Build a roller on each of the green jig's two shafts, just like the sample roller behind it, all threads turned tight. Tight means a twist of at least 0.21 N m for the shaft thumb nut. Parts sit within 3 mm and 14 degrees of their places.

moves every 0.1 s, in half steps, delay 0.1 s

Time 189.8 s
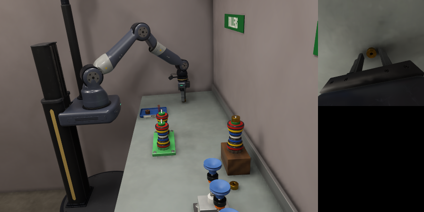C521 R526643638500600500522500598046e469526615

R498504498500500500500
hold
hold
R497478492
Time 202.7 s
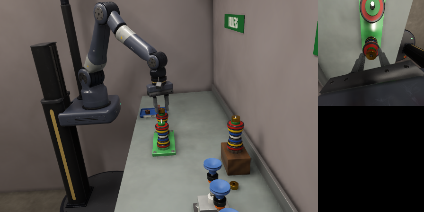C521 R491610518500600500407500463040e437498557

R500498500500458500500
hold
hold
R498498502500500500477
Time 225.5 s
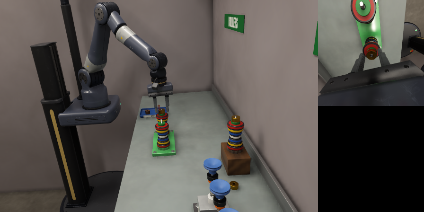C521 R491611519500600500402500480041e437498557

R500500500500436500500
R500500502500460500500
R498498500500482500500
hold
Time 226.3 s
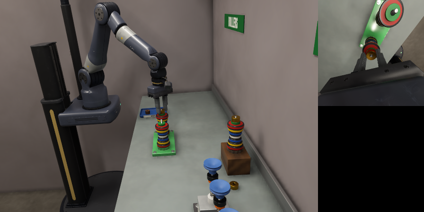C521 R491611519500600500424500435030e438498557

hold
hold
R498500500500532498500
R498500500500566498500
R498500502500588500500
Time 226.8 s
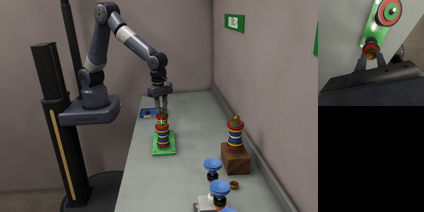C521 R491611518500600500418500443029e438498557

R500500502500602500500
R500500502500606500500
R502500502500610500500
R502500502500610498500
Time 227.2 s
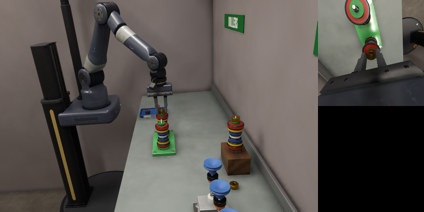C521 R491611518500600500400500502029e438498557

R502500500500610498500
R502500500500610498500
R504500500500608498500
R504500500500608498500
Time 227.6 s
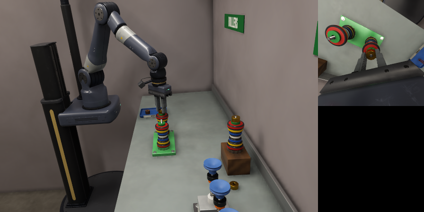C521 R490611519499600500434500575029e438498557

R504500498500610498500
R504500498500610498500
R504500498498612498500
R504500496498608498500
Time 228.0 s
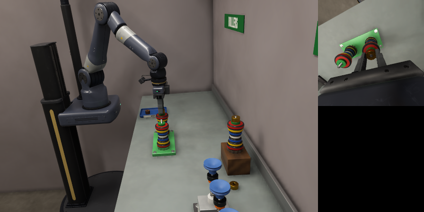C521 R490611519499600501521500598029e438498557

R504500496498610498500
R504500496498608498500
R504500496498608498500
R502500496498610498500
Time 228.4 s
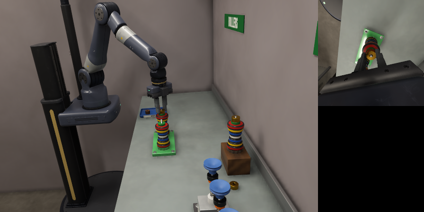C521 R490611519499600501586500550029e438498557

R503500494498606498500
R503500494498586498500
R501500494498568498500
R501500494498560500500
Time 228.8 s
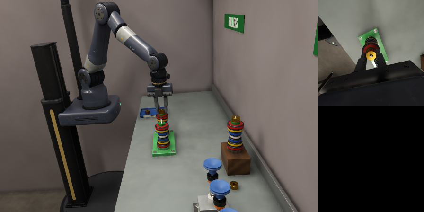C521 R491611519500600501597501478029e438498557

R500500496498560500500
R500500496498560500500
R500500496498558500500
R500500496498556500500
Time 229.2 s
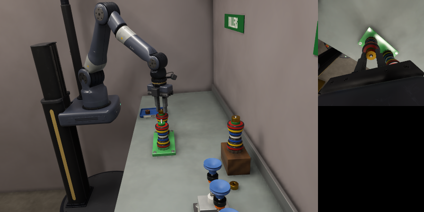C521 R491611519500600501577501437029e438498557

R498500496498558500500
R498500496498558500500
R498500496498556500500
R498500496498558500500
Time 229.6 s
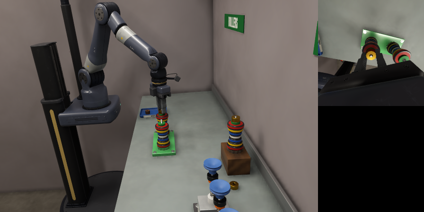C521 R491611519500600501543501410029e438498557

R498500496498558500500
R498500498498558500500
R498500498498558500500
R498500498498556500500
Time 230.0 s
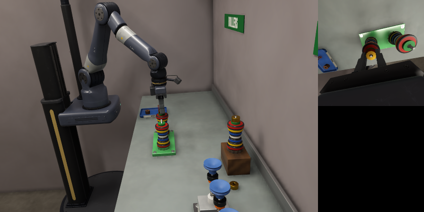C521 R491611519500600501501501400029e438498557

R498500500500498500500
hold
hold
hold
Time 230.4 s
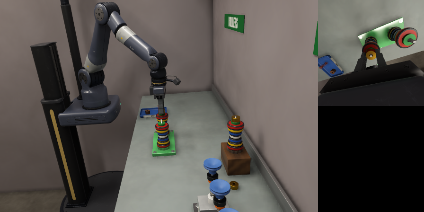C521 R491611519500600500491500400029e438498557

hold
R500498500500512500500
R500498500500522500500
R500498500500520500500
hold
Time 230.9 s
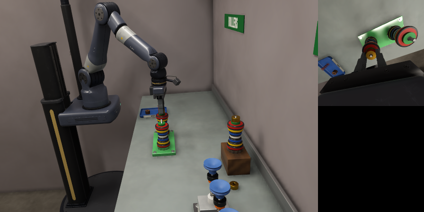C521 R491611519500600501485500401029e438498557

hold
R498498500500502500515
hold
hold
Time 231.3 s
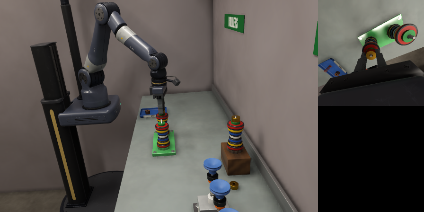C521 R491611519499600501481500402031e438498557

hold
hold
hold
R496478502
R490454503498500500500
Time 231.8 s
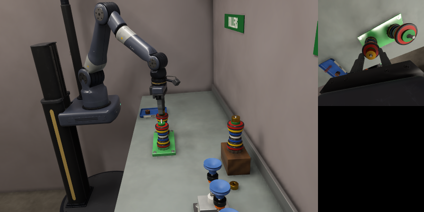C521 R491611519499600501480500402044e438498557

R475442506
R463442507
R465454505
R478470504
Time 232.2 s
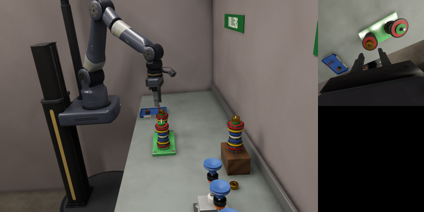C521 R486600520500600500480500402044e430493562

R490488503
R496496502
hold
hold
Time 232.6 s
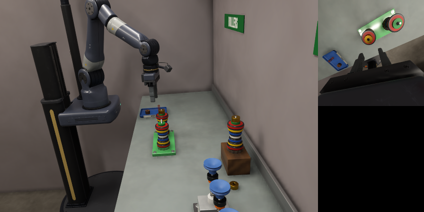C521 R483596520500600500481500402044e427492564

hold
B501494500
B502484500
B504472500
B505461500
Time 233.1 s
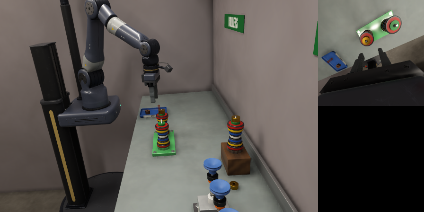C521 R484596516500600499481499402044e427492561

B506452500
B507445500
B508440500
B509436500
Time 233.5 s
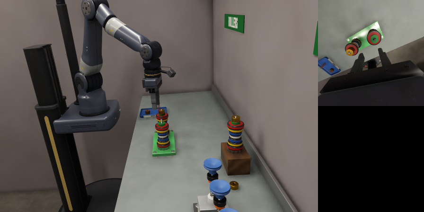C521 R486596494500600500480499402044e429492541

B509435500
B509437501
B508440501
B507445500
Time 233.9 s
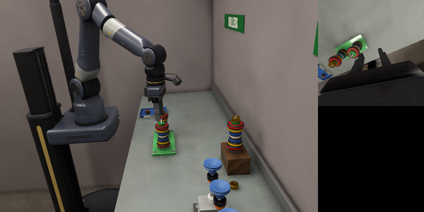C521 R489596466500600500481500402044e432492513

B507452500
B506461500
B504471500
B502482500
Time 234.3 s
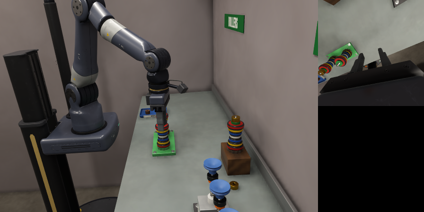C521 R492596446499600500481500402044e435492491

B501493500
hold
hold
R517502493500492500503 B500499500
